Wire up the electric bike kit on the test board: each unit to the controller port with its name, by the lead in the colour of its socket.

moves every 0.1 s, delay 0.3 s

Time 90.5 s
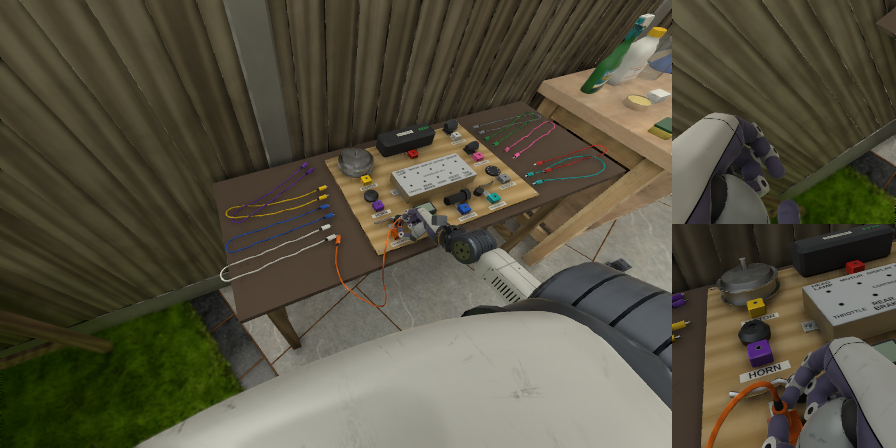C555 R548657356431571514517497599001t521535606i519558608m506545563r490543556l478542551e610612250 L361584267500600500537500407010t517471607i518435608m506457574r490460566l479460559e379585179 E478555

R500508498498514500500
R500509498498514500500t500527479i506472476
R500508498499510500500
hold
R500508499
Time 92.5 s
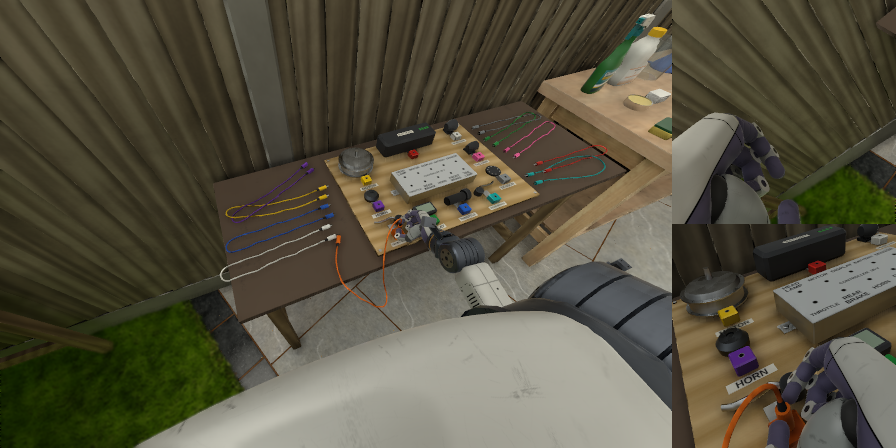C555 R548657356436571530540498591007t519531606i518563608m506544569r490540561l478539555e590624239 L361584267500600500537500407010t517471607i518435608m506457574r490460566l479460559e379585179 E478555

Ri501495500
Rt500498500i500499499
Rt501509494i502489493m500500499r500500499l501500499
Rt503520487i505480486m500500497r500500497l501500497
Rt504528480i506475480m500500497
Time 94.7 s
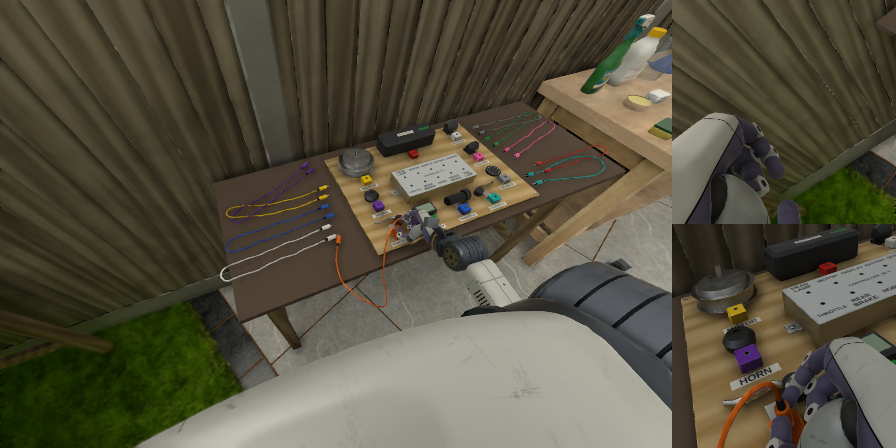C555 R548657356435571525531496595001t518535607i519558608m506545563r490542556l478541551e599620242 L361585267500600500537500407010t517471607i518435608m506457574r490460566l479460559e379585179 E478555

R499507498502512499500
R500508498501514499500
R500509499500515500500
R500509499499514500500
R500508498498509500500
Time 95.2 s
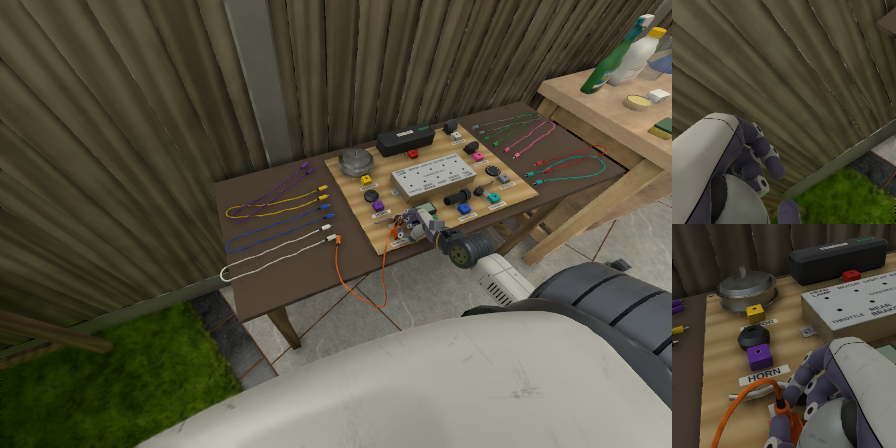C555 R548657356433571522523491597001t520536607i519558608m506545563r490542556l478542551e606616246 L361585267500600500537500407010t517471607i518435608m506457574r490460566l479460559e379585180 E478555

R500508498498504500500
hold
hold
hold
R501507497502501498500
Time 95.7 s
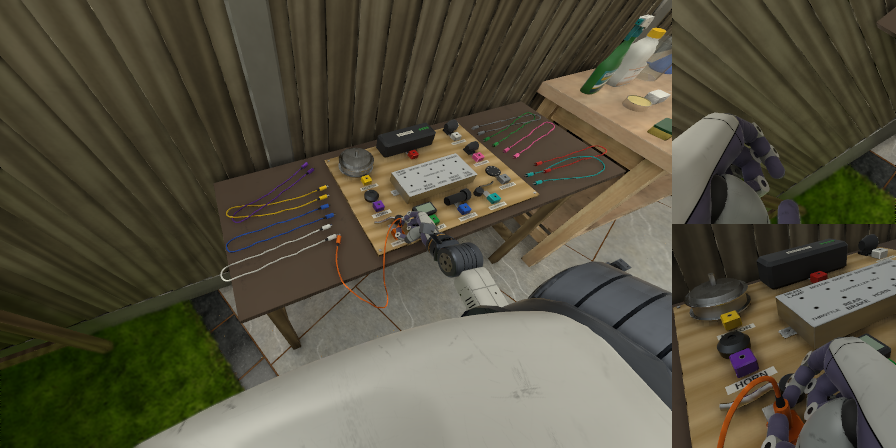C555 R548658357438571534539491591001t521536606i519558608m506545563r490542556l478542551e589625238 L361585267500600500537500407010t517471607i518435608m506457574r490460566l479460559e380585180 E478555

R502506496504501497500
R502505496504500498500
R501504497502500499500
R501504498
hold
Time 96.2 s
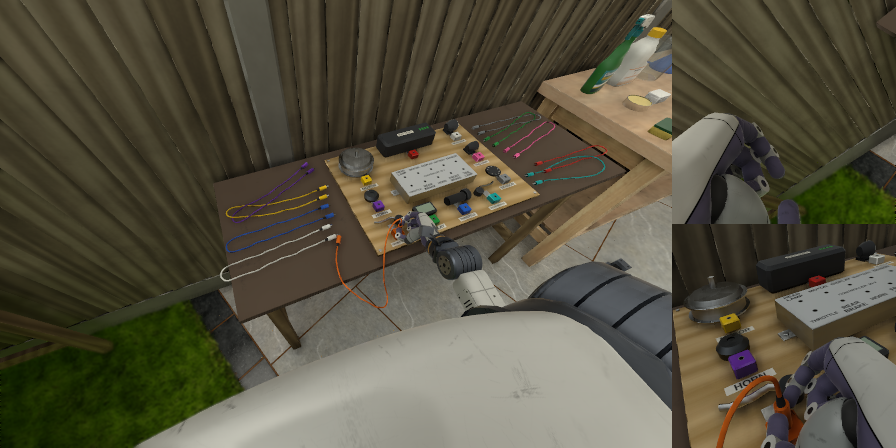C555 R549658356439571537540487591001t522536607i519558608m506545563r490542556l478542551e587625236 L361585267500600500537500407010t517471607i518435608m506457574r490460566l479460559e379585179 E478555

hold
hold
hold
Rt498526478r500501500
hold
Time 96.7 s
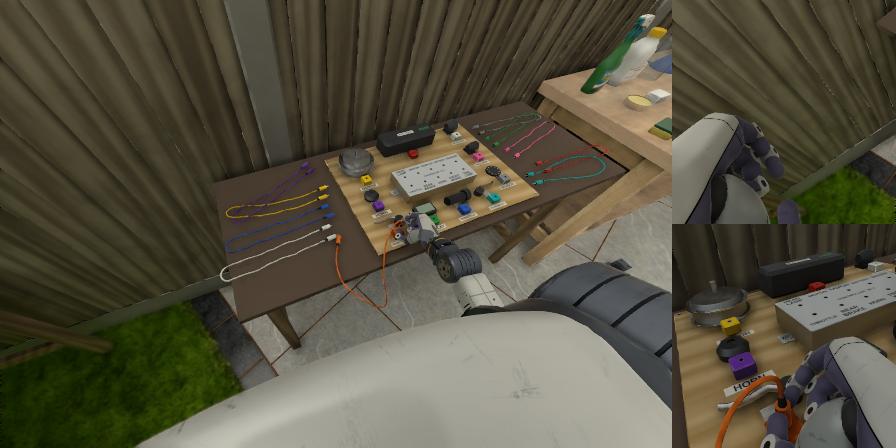C555 R549658356440570539540484590001t522536607i519558608m506545563r490542556l478542551e587625235 L361585267500600500537500407010t517471607i518435608m506457574r490460566l479460559e379585179 E478555

hold
R501504500500493499500
R501504500500485499500
R501504501500479500500
R502505501499481500500
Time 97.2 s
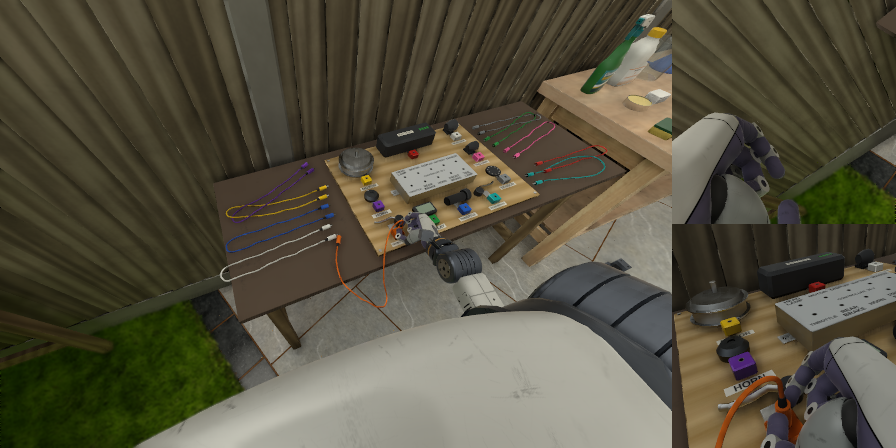C555 R549658356440570538539484591001t522536606i519558608m506545563r490543556l478542551e587625235 L361585267500600500537500407010t517471607i518435608m506457574r490460566l479460559e379585179 E478555

R502507500500492500500
R501509498500504499500
R500511497500511499500
R500512497499514499500
R501513497498515500500
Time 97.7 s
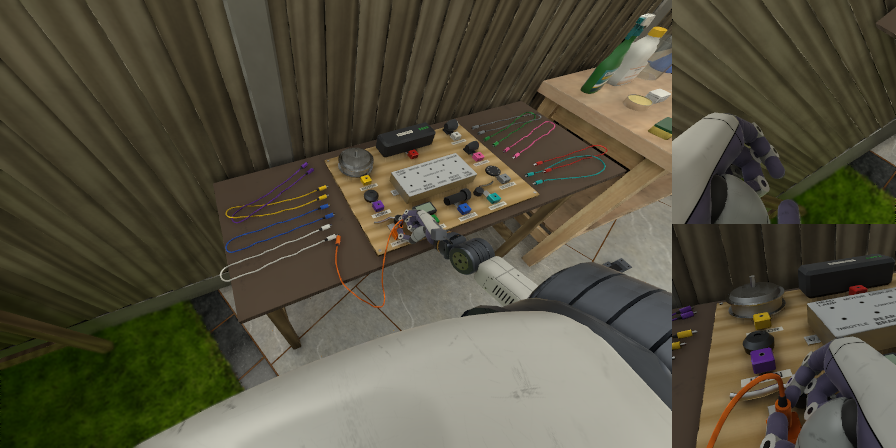C555 R548658356433570525517482597000t522536606i519558608m506545563r490543556l478542551e612610249 L361584267500600500537500407010t517471607i518435608m506457574r490460566l479460559e379585179 E478555

R501513497498514500500
R501513498498510500500t500526479
hold
hold
hold
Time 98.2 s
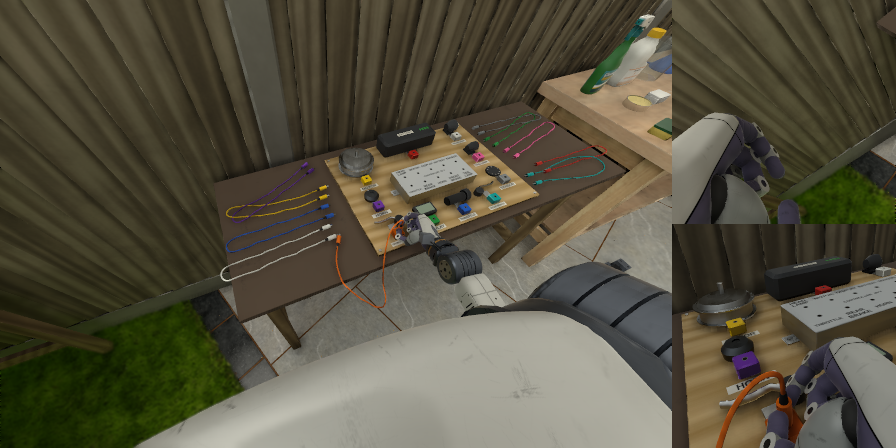C555 R549659356440569539538481591000t523537605i519559608m506545563r490543556l478542551e590624236 L361585267500600500537500407010t517471607i518435608m506457574r490460566l479460559e380585180 E478555

R501507497
R501506497t497521484i505475482
R501503497t496518488i504478486m500500499r500501499l500500499
R501501497t496514491i504482489
R501499498t495510493i503485492
R501499498t495508495i502487494
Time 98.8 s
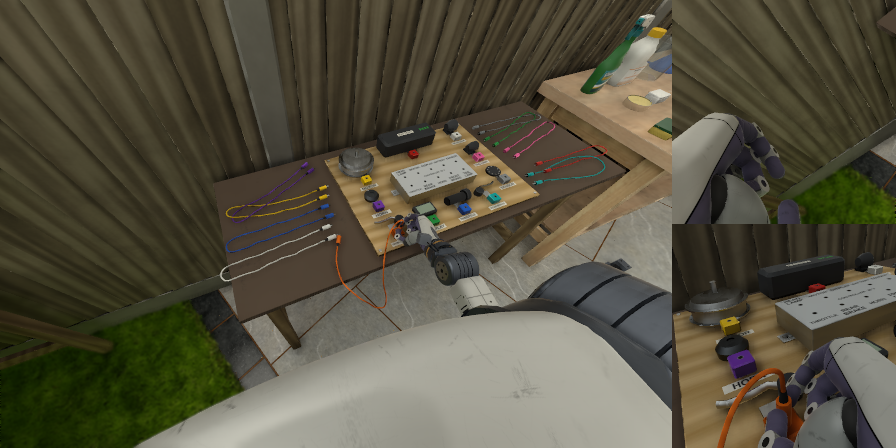C555 R549659356441570540540482590000t524538605i519559607m506545563r490543556l478542551e586625234 L361585267500600500537500407010t517471607i518435608m506457574r490460566l479460559e379585179 E478555

Rt495507495i502489494
Rt496507495i502490494
Rt497506496i502491495r500499500
Rm500500501
Ri502492496l501500501
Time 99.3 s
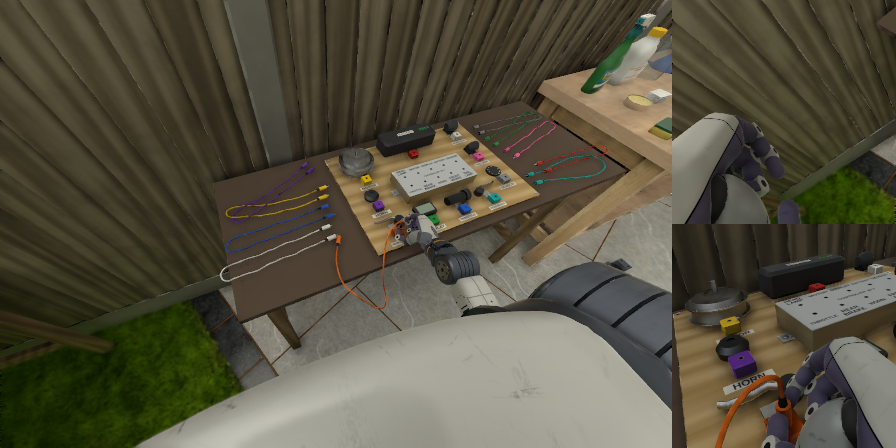C555 R549659356441570540540482590001t521536607i518558608m506545562r490544555l478542550e585625234 L361584267500600500537500407010t517471607i518435608m506457574r490460566l479460559e379585179 E478555

R502500498t498506497
R501499498t498505497
R501499499t498506497
R501499499
hold
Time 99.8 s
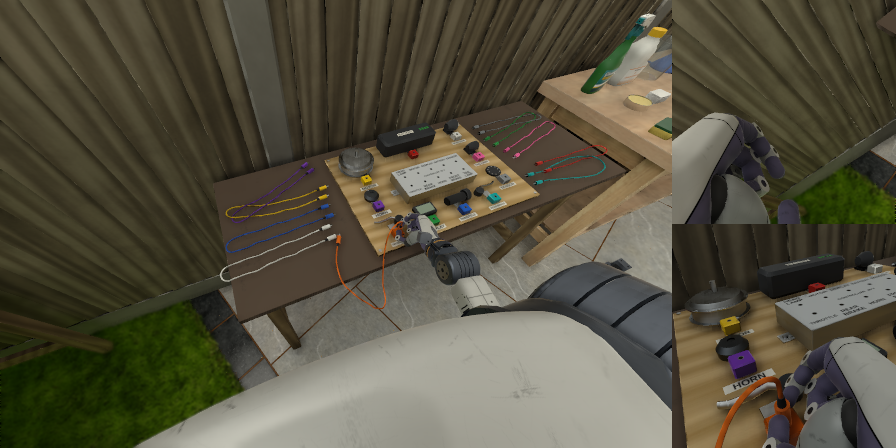C555 R549659355441570540540483590002t520535607i519558609m506545563r490543556l478542551e585625234 L361584267500600500537500407010t517471607i518435608m506457574r490460566l479460559e379585179 E478555

hold
Rt500506497
hold
hold
hold
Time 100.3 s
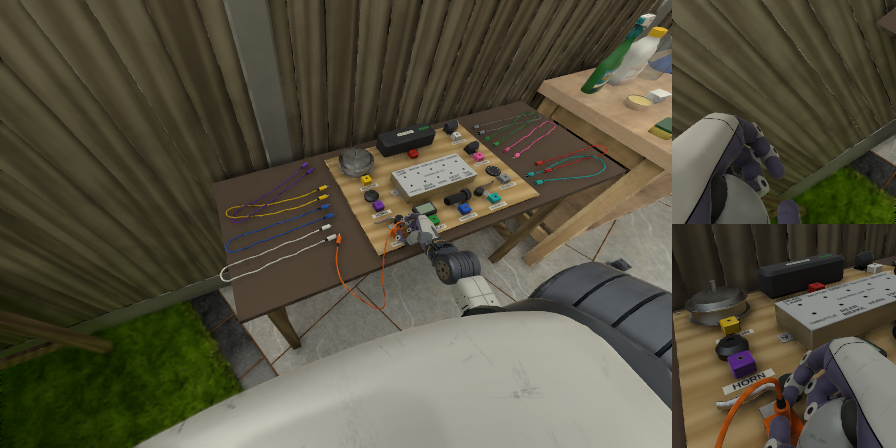C555 R549659355441570539540483590002t519535607i519558609m506545563r490543556l478542551e585625233 L361584267500600500537500407010t517471607i518435608m506457574r490460566l479460559e379585179 E478555

hold
hold
hold
hold
hold
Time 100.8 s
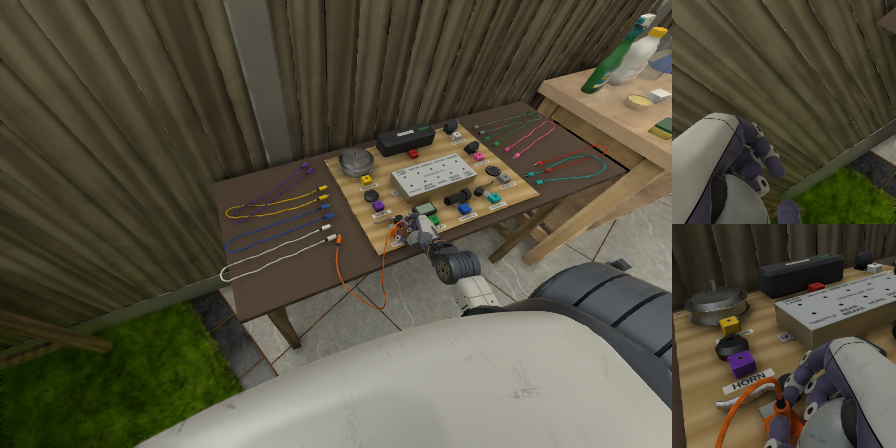C555 R549659355441570539540483590002t519535607i519558609m506545563r490543556l478542551e585625233 L361584267500600500537500407010t517471607i518435608m506457574r490460566l479460559e379585179 E478555

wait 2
Rt500504498i500495497
Rt500501499i500499499
Rt500498500i500501500
Rt500496501i500503500
Rt500496501i500503499
Rt500499500i500502500
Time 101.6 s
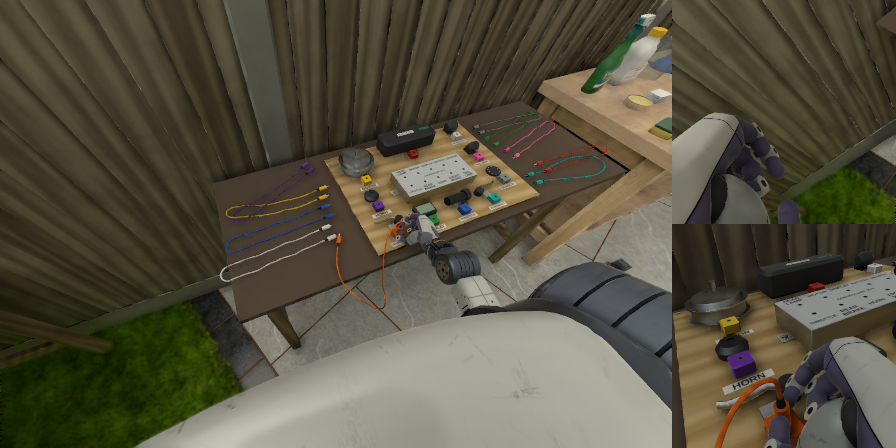C555 R549658355441570539540483590002t519535607i519559609m506545563r490543556l478542551e585625233 L361584267500600500537500407010t517471607i518435608m506457574r490460566l479460559e379585179 E478555

Ri500502500m500499503r500498502l500499502
Rt499500499m500499506r500499503l501498503
Ri499501499m500500506r500498507l501498506
R500499499i499500499m500500506l500499504
R501497498t499500500m500499505r500500503
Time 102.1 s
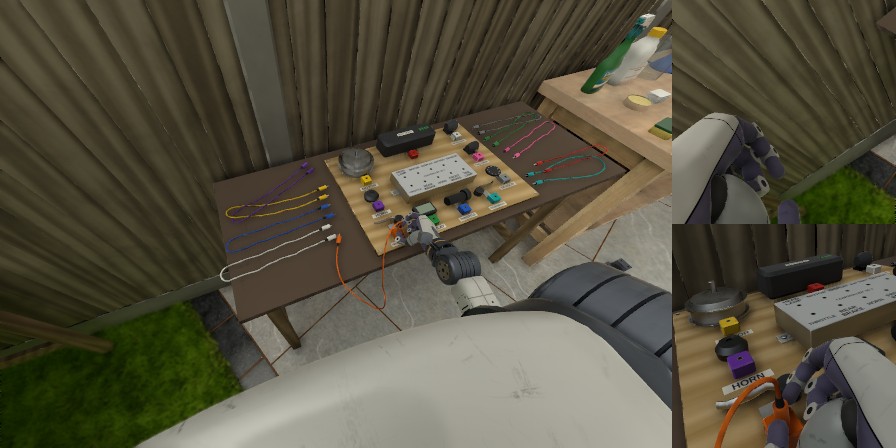C555 R549658355441570540540483590007t519532607i519563609m506544565r490542557l478541552e585625233 L361584267500600500537500407010t517471607i518435608m506457574r490460566l479460559e379585179 E478555

R507490494m500499504r500500502l500500502
R514481490500499499500m500500502r500500502
R517473488500498498500r500500502
R512466489501497496500m500500501r500500502l501500501
R500459493502494491500
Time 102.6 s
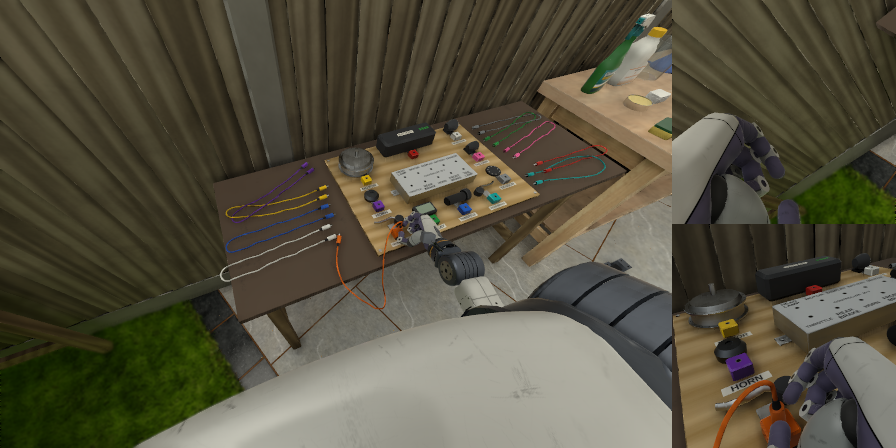C555 R551656354441570540540483590007t518531606i518563608m506543573r490540563l478540558e586624232 L361585267500600500537500407010t517471607i518435608m506457574r490460566l479460559e379585179 E478555

R489456498502490487500
R481460501502488485500l500500501
R477467503502488484500
R474475503503488484500
R473481503503488484500
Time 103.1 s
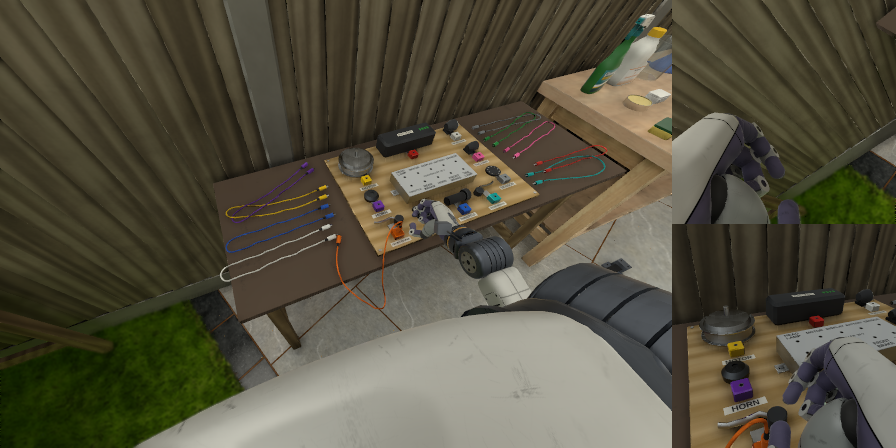C555 R552638350447577535527476593007t518531606i518563608m506543574r490540566l479540559e596619231 L361585267500600500537500407010t517471607i518435608m506457574r490460566l479460559e379585179 E478555

R472486502502488484500
R471489503502488485500e508500539
R471492503502488485500
R471494503502488484500
R470495502502488484500
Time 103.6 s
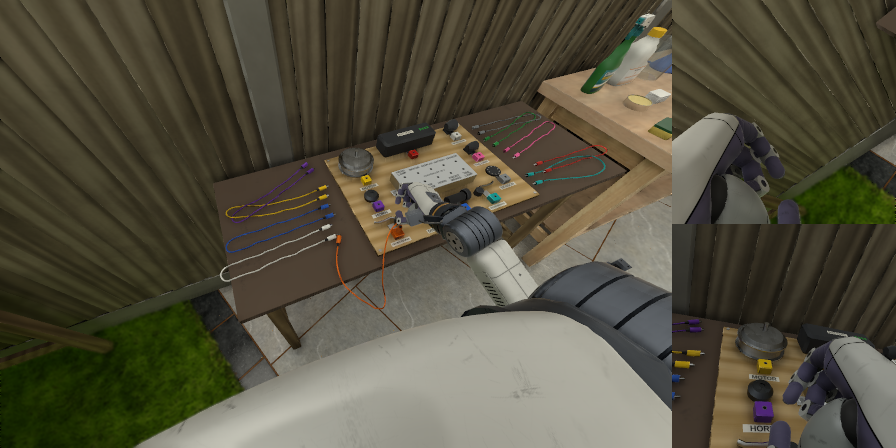C555 R540628351464588529501469595007t518531606i518563608m506543574r490540566l479539560e601619246 L361584267500600500537500407010t517471607i518435608m506457574r490460566l479460559e379585179 E478555

R470495502503488484500
R470495502503488485500
R470495502502487484500
R471495503502488484500
R471495503502488484500
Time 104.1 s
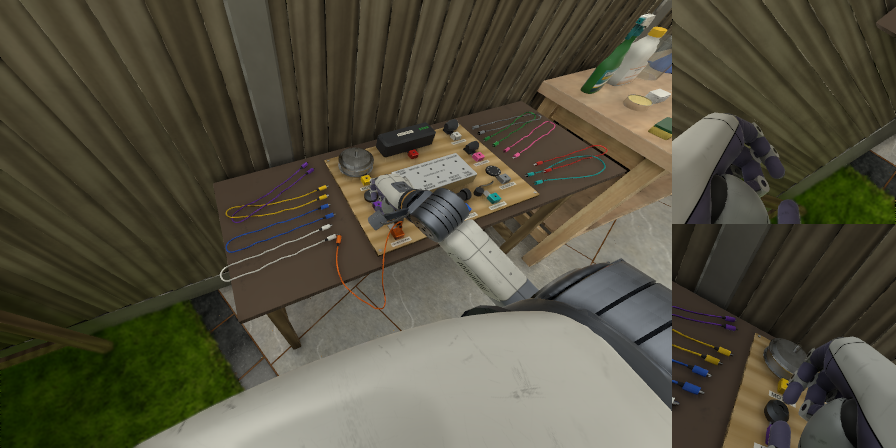C555 R526625352483595528473468591007t518531606i518563608m506543574r490540566l479539560e601620266 L361584267500600500537500407010t517471607i518435608m506457574r490460566l479460559e379585179 E478555

R470495502502488485500
R470495501502488485500
R471496502502488485500
R473496502502489486500
R479497501502491488500
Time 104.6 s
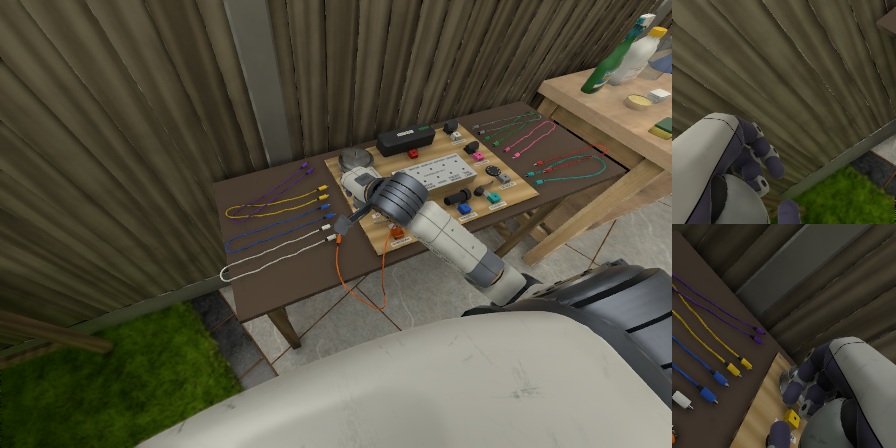C555 R512622353503595530447476581007t518531606i518563608m506543574r490540566l479539560e592620286 L361584267500600500537500407010t517471607i518435608m506457574r490460566l479460559e379585179 E478555

R485497500501494492500
R492498500501497496500
hold
hold
hold
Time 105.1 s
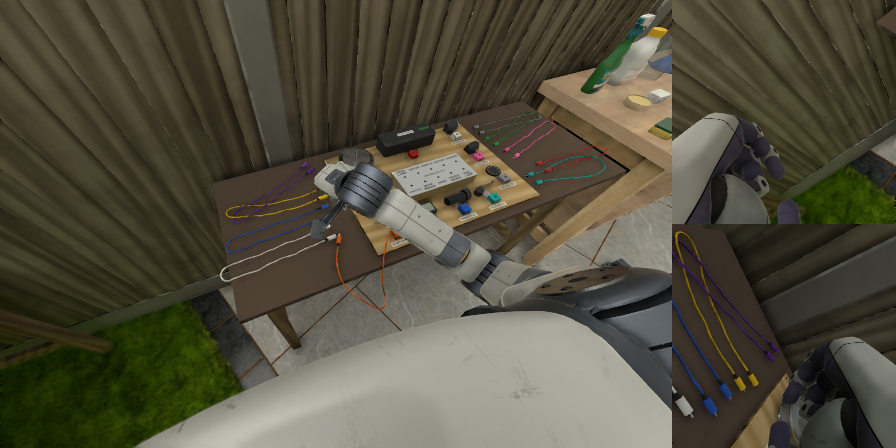C555 R502621354517592534432486572007t518531606i518563608m506543574r490540566l479539560e580619299 L361584267500600500537500407010t517471607i518435608m506457574r490460566l479460559e379585179 E478555

B500496505
B500487516
B500474531
B499461545
B498450557
B496443565
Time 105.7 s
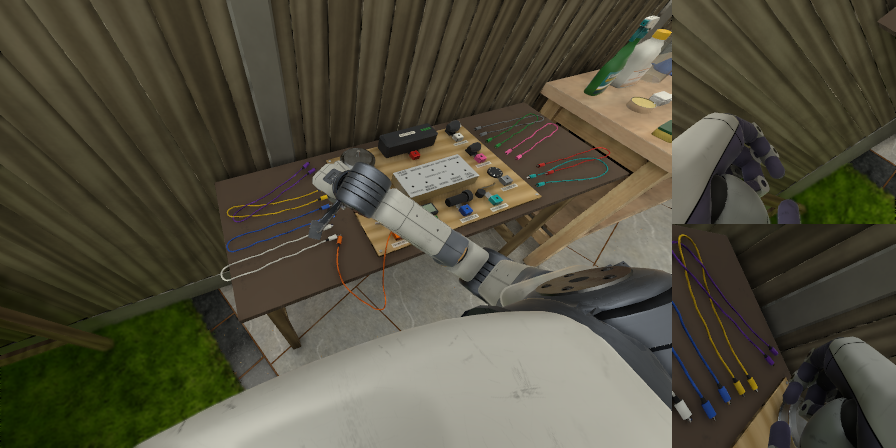C555 R502621354518592535431486571007t518531606i518563608m506543574r490540566l479539560e580619300 L362585267500600500537500407010t517471607i518435608m506457574r490460566l479460559e380585179 E478555

B492438573
B488436575
B486437575
B483441571
B481448565
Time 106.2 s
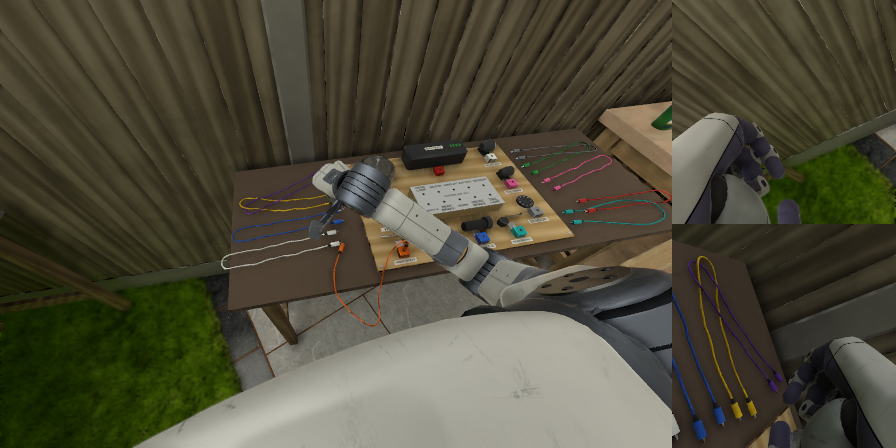C555 R502621354518592535431486571007t518531606i518563608m506543574r490540566l479539560e579619300 L361584267500600500537500407010t517471607i518435608m506457574r490460566l479460559e379585179 E478555

B482457555
B486468542
B490479528
B494491513
R498501501
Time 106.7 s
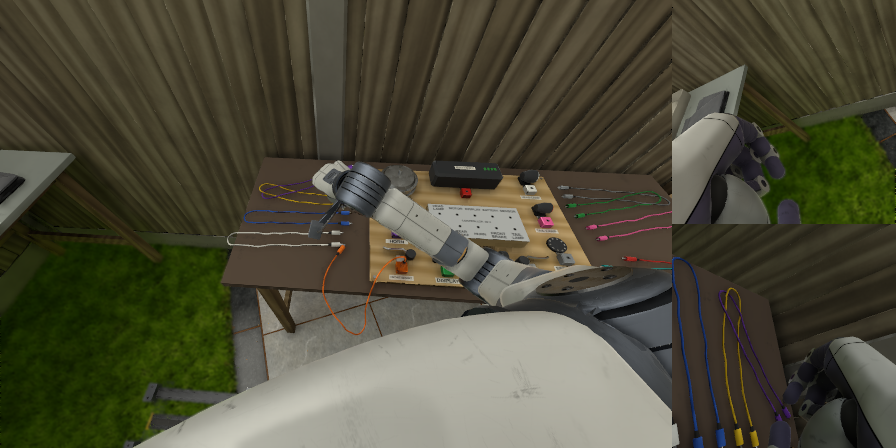C555 R501621355517592535431486571007t518531606i518563608m506543574r490540566l479539560e578619300 L361584267499600501537501407010t517471607i518435608m506457574r490460566l479460559e378585179 E478555

hold
hold
hold
hold
hold
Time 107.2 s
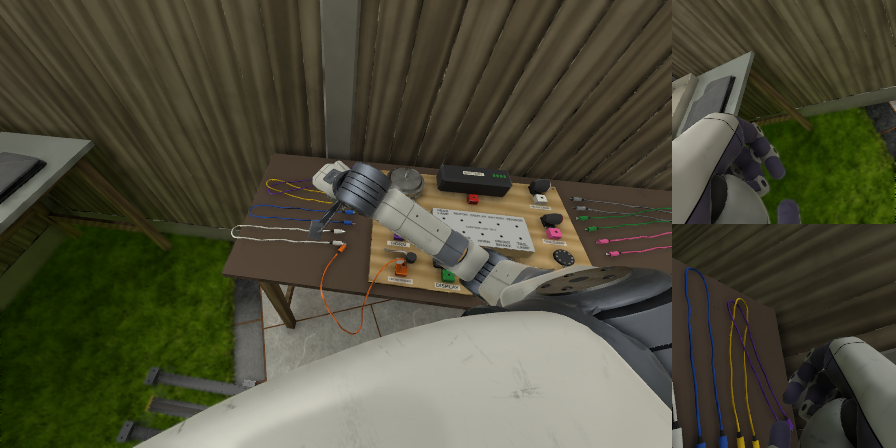C555 R502621355518592535431486571007t518531606i518563608m506543574r490540566l479539560e580619300 L361584267500600500537501407010t517471607i518435608m506457574r490460566l479460559e379585179 E478555

hold
hold
hold
hold
R502511497500498498500t500498500i500502500
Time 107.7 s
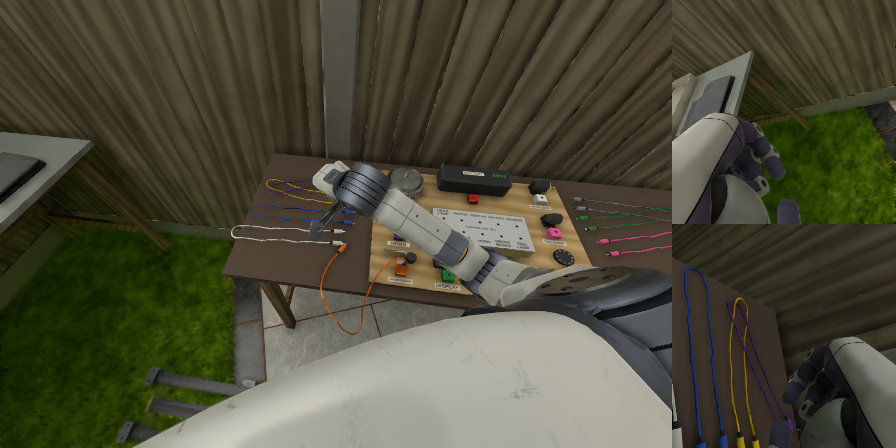C555 R502621354518592535431486571007t518531606i518563608m506543574r490540566l479539560e579619300 L361584267500600500537500407010t517471607i518435608m506457574r490460566l479460559e379585179 E478555

R504522494501497496500
R506533491501495494500i500501500
R506538489501495493500
R507540489501494493500
R506540489501494493500
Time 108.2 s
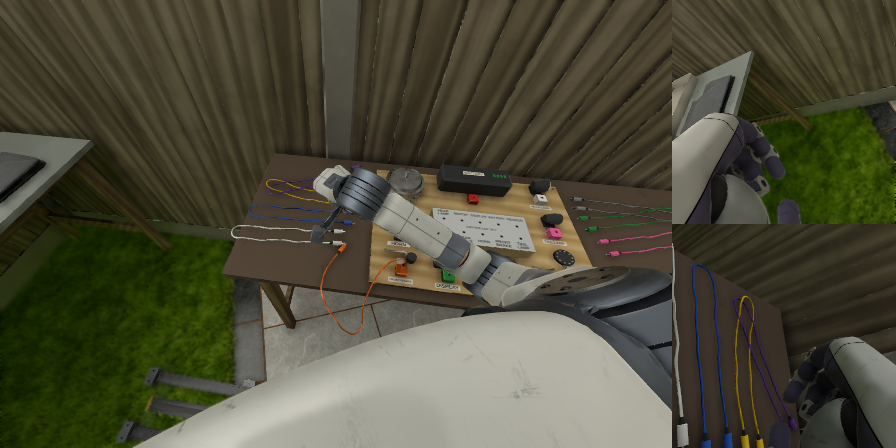C555 R502624353519592536430488570009t518530606i518564608m506543574r490540566l479539560e582619298 L361584267500600500537500407010t517471607i518435608m506457574r490460566l479460559e379585179 E478555

R507540489501494493500
R506538489501494494500
R506532491500495495500
R504525494500497496500
R502514496500498497500
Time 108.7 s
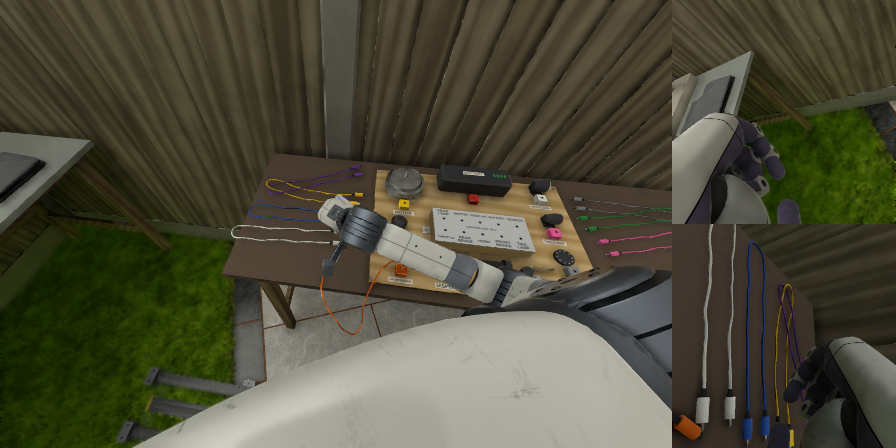C555 R506644348526588539422495563010t518529606i518565608m506543574r490540566l479539560e589620290 L361584267500600500537500407010t517471607i518435608m506457574r490460566l479460559e379585179 E478555

hold
hold
hold
R500504500504499498500
R500509500508498495500
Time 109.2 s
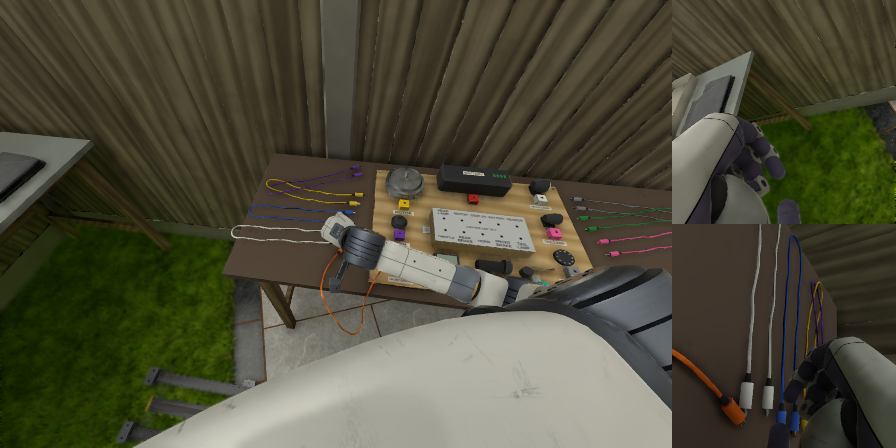C555 R508654345530586541419500558010t518529606i518565608m506543574r490540566l479539560e591620287 L361584267500600500537500407010t517471607i518435608m506457574r490460566l479460559e379585179 E478555

R500515498512497492500
R500516499515496491500
R500518498515495491500
R500518498513495492500
R500517499509497495500
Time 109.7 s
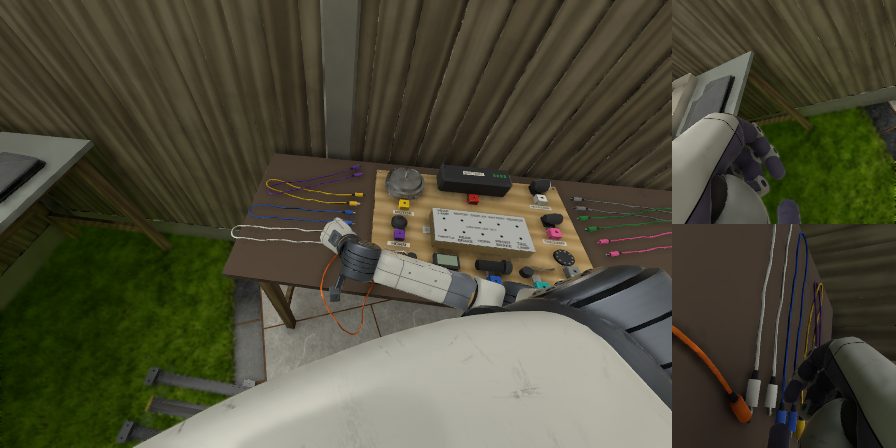C555 R508658346535578552417500556010t518529606i518565608m506543574r490540566l479539560e591621285 L361584267500600500537500407010t517471607i518435608m506457574r490460566l479460559e379585179 E478555

R500515499505498497500
R499513500
R499511501e498501502
R499506501e498500503
hold
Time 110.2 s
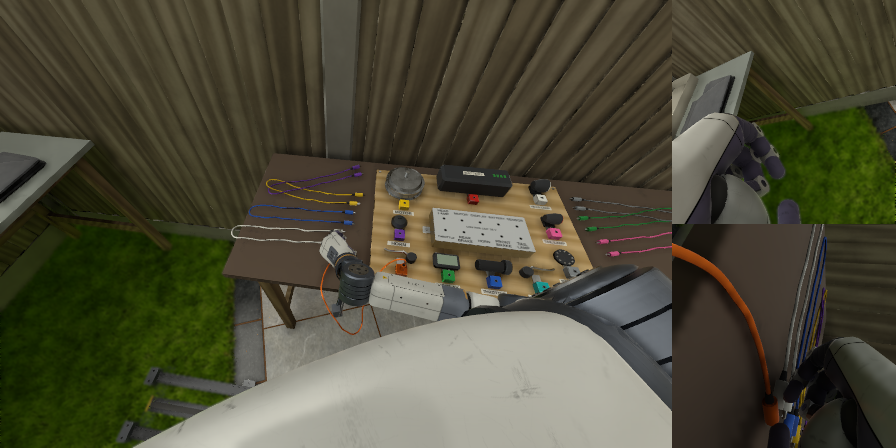C555 R508665346538565566414500551010t518529606i518565608m506543574r490540566l479539560e590623280 L361584267500600500537500407010t517471607i518435608m506457574r490460566l479460559e379585179 E478555

hold
hold
hold
hold
hold
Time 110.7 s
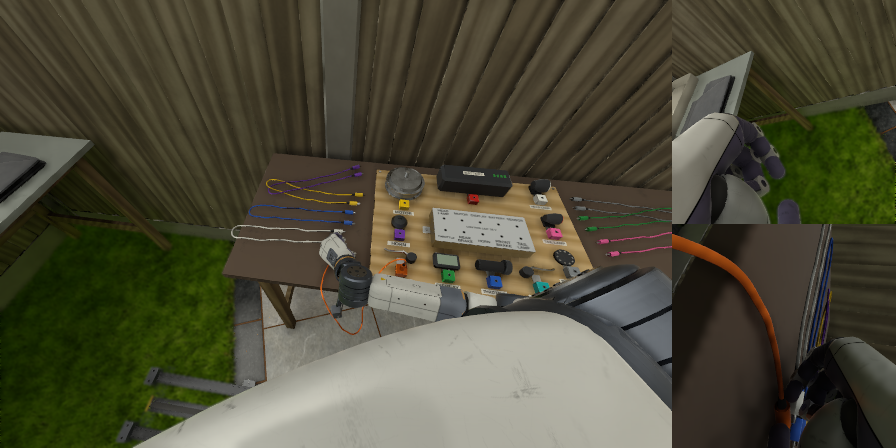C555 R508667346539565566414500551010t518529606i518565608m506543574r490540566l479539560e589623281 L361584267500600500537500407010t517471607i518435608m506457574r490460566l479460559e379585179 E478555

R500501500
hold
R500502500
R500502500
R500502500
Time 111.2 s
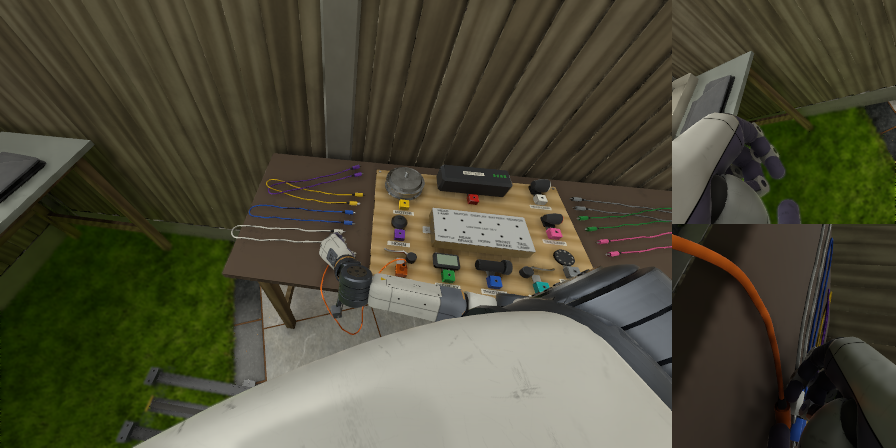C555 R508668346538565566414500551010t518529606i518565608m506543574r490540566l479539560e589623281 L361584267500600500537500407010t517471607i518435608m506457574r490460566l479460559e379585179 E478555

R500502500
R500503500
R500500500
hold
hold
Rt501500501
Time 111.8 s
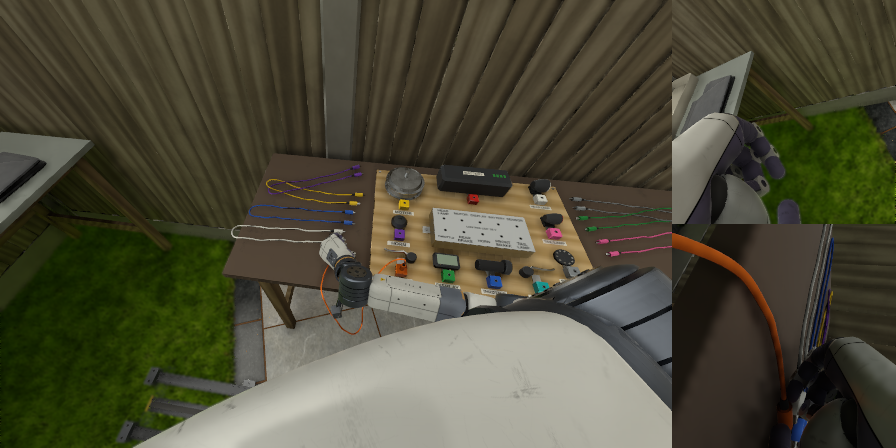C555 R508668346538565566414499551009t517529606i518565608m506543574r490540566l479539560e589624281 L361584267500600500537500407010t517471607i518435608m506457574r490460566l479460559e379585179 E478555

hold
hold
hold
hold
Rt500505500i500495500
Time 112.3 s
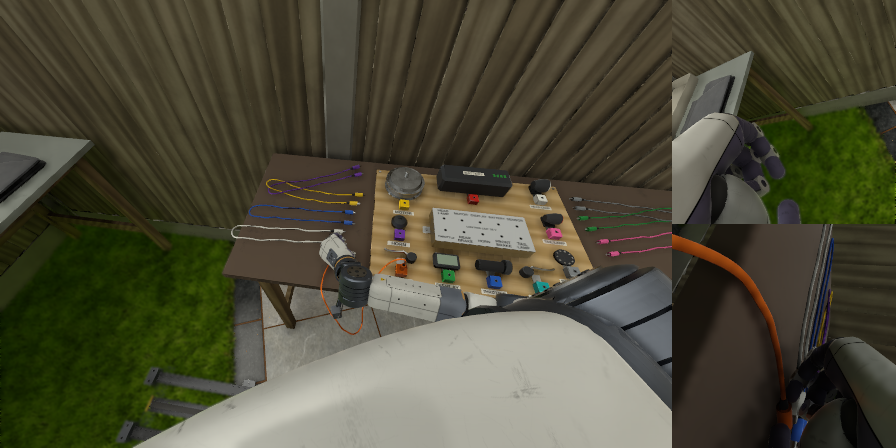C555 R508668346538565566414500551009t517530606i518565608m506543574r490540566l479539560e589624280 L361584267500600500537500407010t517471607i518435608m506457574r490460566l479460559e379585179 E478555

hold
Ri500495500
Ri501495500
Rt500497500i500497500
Rt501508495i502490494m500500498r500500499l500500499
Rt503520487i504482486m500500497r500500497l500500497
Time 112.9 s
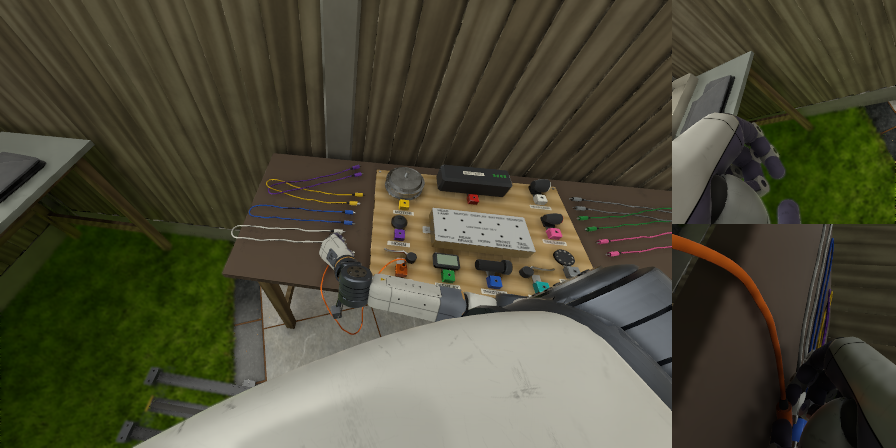C555 R508668346538565566414500551003t517534607i518560608m506543574r490540566l479539560e589624280 L361584267500600500537500407010t517471607i518435608m506457574r490460566l479460559e379585179 E478555

Rt504524484i505480484m500500497l501500497
R500499500t503520488i504483488m500500497r500500497
R500496500t502518489i503484489m500500497r500500497l501501498
R500491500m500500497l501500498
R500486501t502513491i503488492m500500497r500500497l500500498
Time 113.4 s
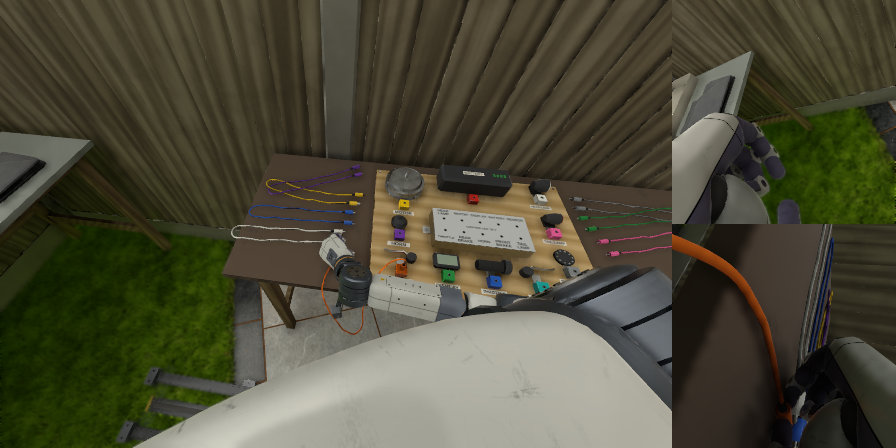C555 R508668346538565566414500551001t517534606i519558607m507543572r490540563l479540557e589624280 L361584267500600500537500407010t517471607i518435608m506457574r490460566l479460559e379585179 E478555

R500483501t502511492i502489493m500500497l500500498
R500481500m500500497r500501497l500500498
R500484500t501512493m500500497l500501498
hold
Rm500501498r499501498l500501498
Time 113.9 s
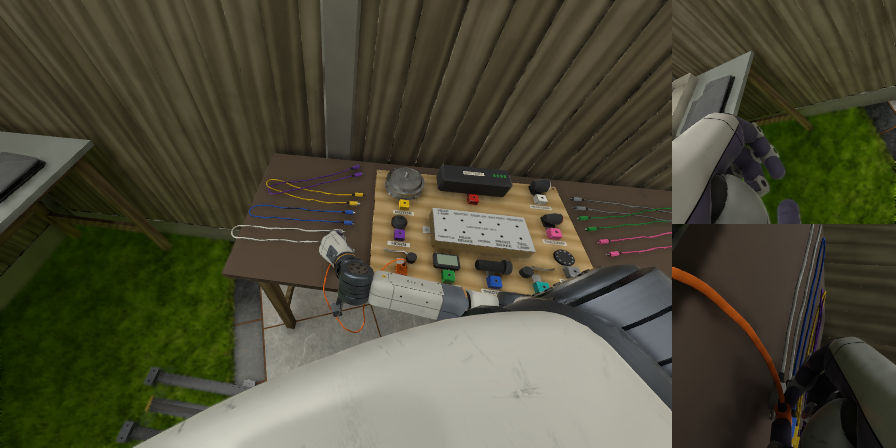C555 R508663346538565566414500551001t518534606i519558607m507543567r490540559l479540554e590623281 L361584267500600500537500407010t517471607i518435608m506457574r490460566l479460559e379585179 E478555

Rt502514493i498486492
R500500500
Ri499486492m500501500r500502499l500501500
R500498501500501500500
R502486505497502503500
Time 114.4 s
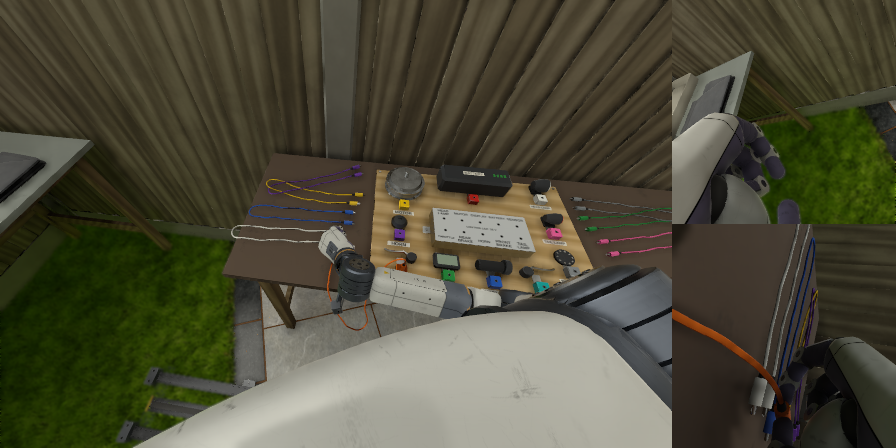C555 R508659346538565566414500551001t517535605i523557608m507544563r490542556l478541551e590622282 L361584267500600500537500407010t517471607i518435608m506457574r490460566l479460559e379585179 E478555

R503472510494503507500
R505456515491504511500
R508449517489505513500e509485523
R516448516488506515500t504518489i504484489e517480522
R526456512487506515500t504521487i505482487
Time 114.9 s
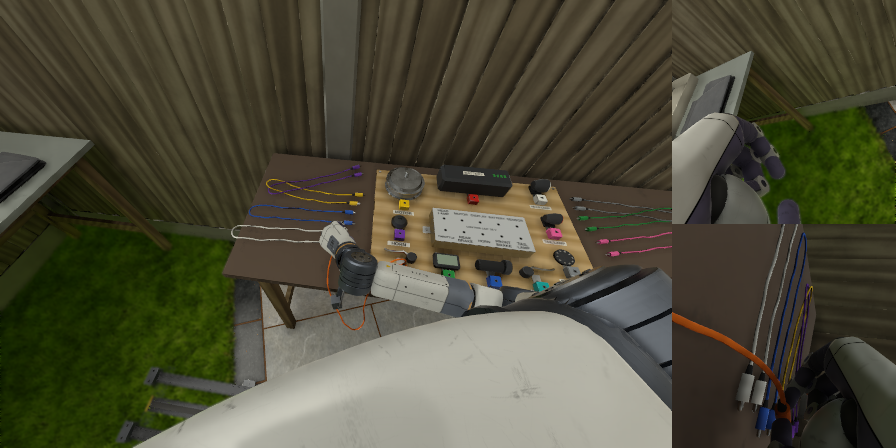C555 R508654348537569562415498553002t517534607i518557608m507545563r490543556l478542551e591622284 L361584267500600500537500407010t517471607i518435608m506457574r490460566l479460559e379585179 E478555

R539466507487507515500t504523484i505479484
R549477502487506514500t504526482i506477482
R556486498487506514500
R557491495489505513500t503522486i505481486m500500498r500501499l500500499
R549495494491505511500t502518489i503484489m500501498
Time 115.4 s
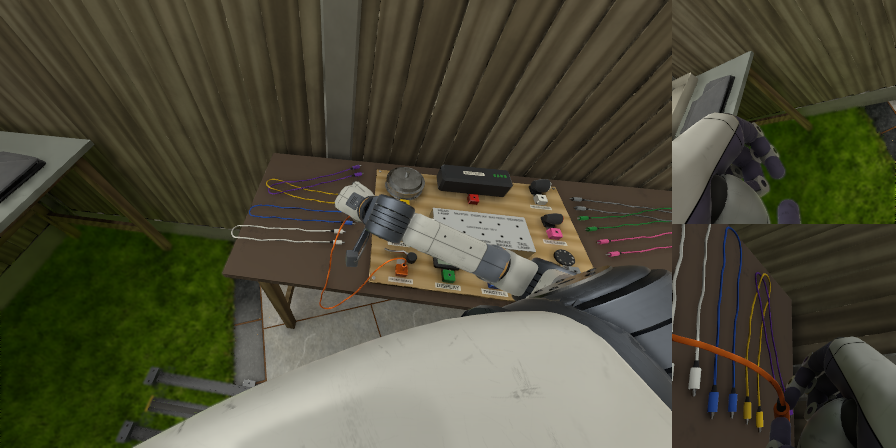C555 R518632353523587544422490562002t518534607i518557608m507545563r490543556l478542551e602611291 L361584267500600500537500407010t517471607i518435608m506457574r490460566l479460559e379585179 E478555

R541496495492504509500t502515491i503487491m500500499e535448475
R537497497492503508500e522471468
R543497497491504509500m500500501r500499501e512496453
R554498496490505511500i503486491m500500501l501500501e508504443
R562499496489506512500t502518489i504483489e504505445
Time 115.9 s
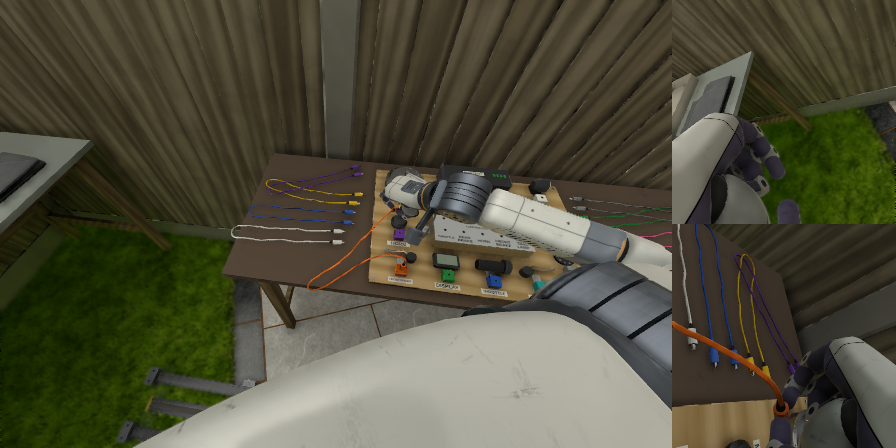C555 R542628351507596526430486570002t518534607i519557608m507546561r490544555l478542550e628583280 L361584267500600500537501407010t517471607i518435608m506457574r490460566l479460559e379585179 E478555

R564499498489506513500t502521486i504481486e498510454
R563501500488506513500t503524484i505479484e494513466
R561503501488505514500t504526481i506476481e495509479
R560505502489505513500t504528478i506474478
R560507503489505513500t504529478
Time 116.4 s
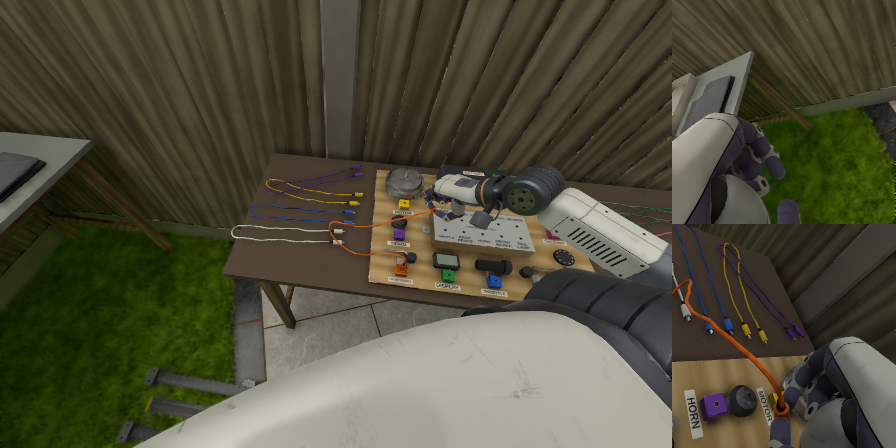C555 R567627348490599510439486578002t518534607i518557608m507545562r490543556l478542551e631583256 L361584267500600500537501407010t517471607i518435608m506457574r490460566l479460559e379585179 E478555

R560508503488505513500
R559509504488505513500
R556510504488506513500
R554514504488506513500
R548521503488506513500e501497532
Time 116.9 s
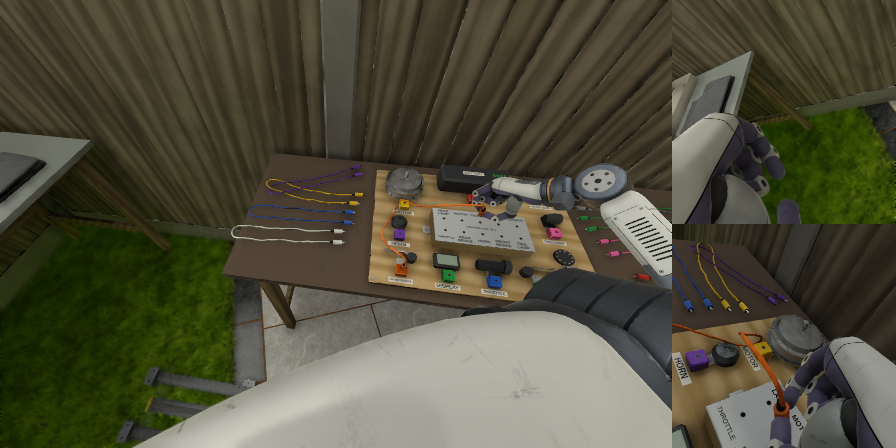C555 R597630348467594493450489586002t518535607i519558609m507545562r490543556l478542551e629587251 L361584267500600500537500407010t517471607i518435608m506457574r490460566l479460559e379585179 E478555

R540528502488505513500
R530529501489505511500
R520525501492504509500
R511515501495503505500t504528478
R505507500t503524482i505477481r500501499l500500499
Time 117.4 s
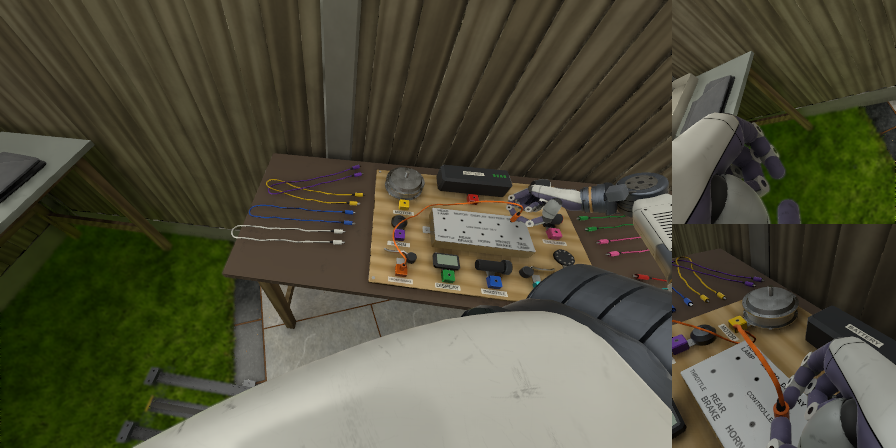C555 R620638349445581479460496591001t518535607i519558609m507545562r490543556l478542551e629587265 L361584267500600500537500407010t517471607i518435608m506457574r490460566l479460559e379585179 E478555

Rt503521485i505480485m500501498r499501498l500501498
Rt502517489i503483489
Rt502514491i503486491m500500499
Rm500499501r500500501l500499501
hold
